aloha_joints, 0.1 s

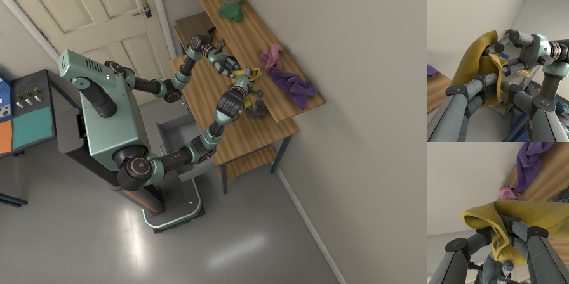R joints 51 -15 113 27 -104 156, 604 -25 1385, 65 66 -38, -18 -36 -92, 0, tips 0 -7 146, 12 7 147, -12 9 147. L joints 38 3 109 77 -82 82, 559 27 1359, 29 -96 -4, -87 -28 40, 4, tips 0 12 146, 12 -9 147, -12 -9 147. Torso joints 807. Base. Camera 277 -608 2148, 10 43 -90, 93 -35 -6
[0.659, 0.052, 1.909, 1.348, -1.425, 1.431, 0.03, 0.000, 0.012, 0.146, 0.012, -0.009, 0.147, -0.012, -0.009, 0.147, 0.887, -0.263, 1.974, 0.470, -1.815, 2.729, 0.00, 0.000, -0.007, 0.146, 0.012, 0.007, 0.147, -0.012, 0.009, 0.147, 0.807, 0.000, 0.000, 0.000]

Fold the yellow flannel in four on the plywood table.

[0.658, 0.052, 1.909, 1.348, -1.425, 1.431, 0.00, 0.000, 0.006, 0.146, 0.012, -0.002, 0.146, -0.012, -0.002, 0.146, 0.887, -0.264, 1.975, 0.469, -1.815, 2.731, 0.00, 0.000, 0.016, 0.133, 0.012, -0.012, 0.138, -0.012, -0.009, 0.138, 0.807, 0.000, 0.000, 0.000]
